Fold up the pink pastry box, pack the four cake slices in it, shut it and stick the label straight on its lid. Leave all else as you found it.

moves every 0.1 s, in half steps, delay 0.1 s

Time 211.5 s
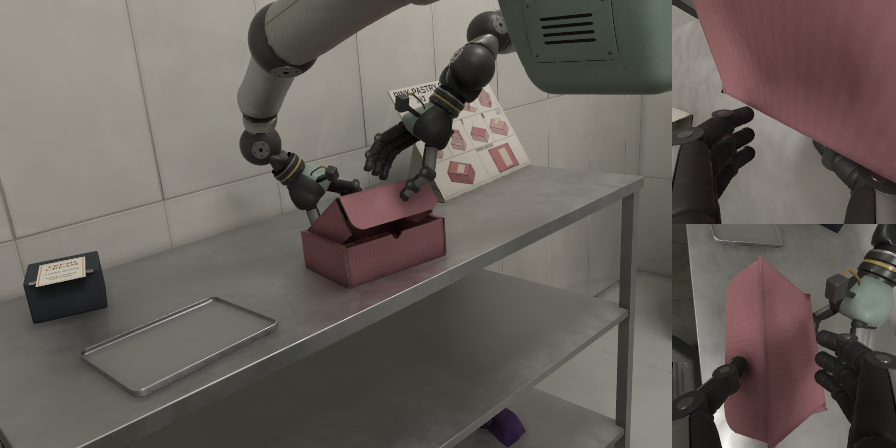C516 R518564528432573500453456577066t500454645i523539647m500538647r477538647e633505566 L498587552564575517448558438059t500539645i523462646m500462647r477463646e482498475

R506518483538500522500t500504500i500499500m500499500r500499500
R506518483534500522500t500507501i500499500m500499500r500499500
R508518487530502519500t500507500e541570456 Lt500502500
R507520491528502517500t500508500i500497500m500497500r500497500e527572453
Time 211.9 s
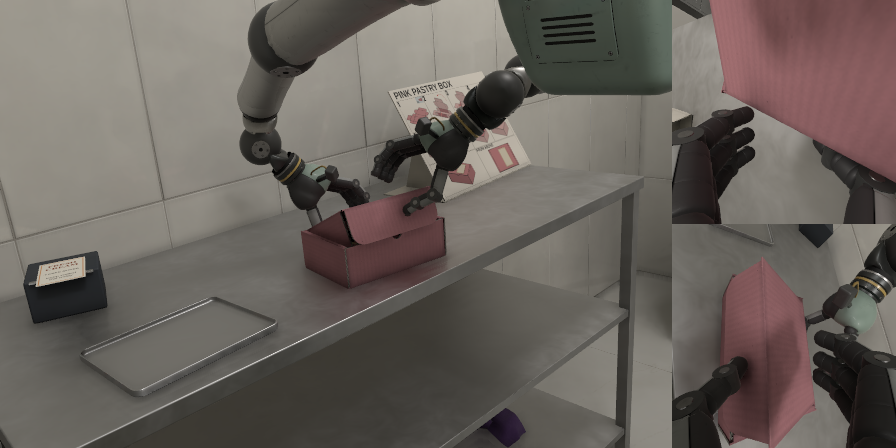C516 R519567524422561516461433563065t500455645i523538647m500537647r477537647e642517559 L498587552564575517448558438059t500539645i523462646m500462647r477463646e482498475

R507526493528502517500t500509500i500496500m500496500r500496500
R506524497525504515500t500509499i500495499m500495499r500495499
Rt500510499i500495499m500495499r500495499
R497506508t500511499i500495499
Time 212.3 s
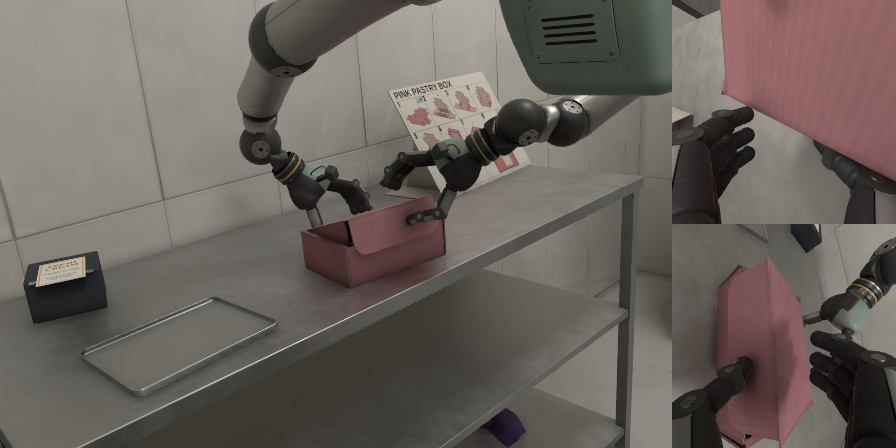C516 R521571522418552524467422554054t500461644i523533646m500532646r477532646e644527552 L497587552564575517448559438060t500540645i523462646m500462647r477463646e482498475

Rt500502501i500502501m500503501r500503501
hold
Rt500501502
R495496506i500502500m500502500r500502500
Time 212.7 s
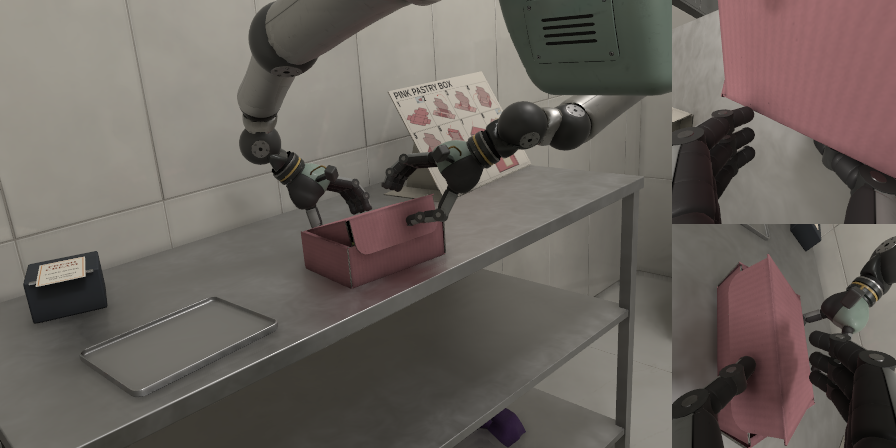C516 R522571522418552524467422554055t500462644i523534647m500535647r477534647e644527552 L497587552564575517448558438060t500540645i523462646m500462647r477463646e482498475

R498490502
R498486500t500503501
R496480500
R496478502t500504500 L507500493
